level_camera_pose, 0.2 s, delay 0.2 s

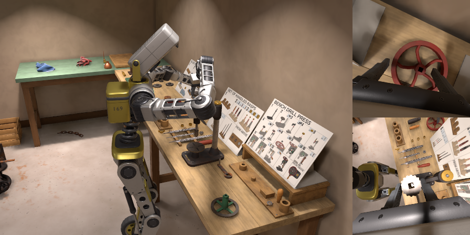R 119 595 1520, -12 89 43, 96 -1 30, 48. L 243 955 2132, 30 94 18, 50 0 -86, 110. Base. Camera 1005, 1 44 90, 100 -1 0
R530649630488589543596499530048 L561739783530594518550500414110 B500500500

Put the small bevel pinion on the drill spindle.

R530654630488589544596499529038
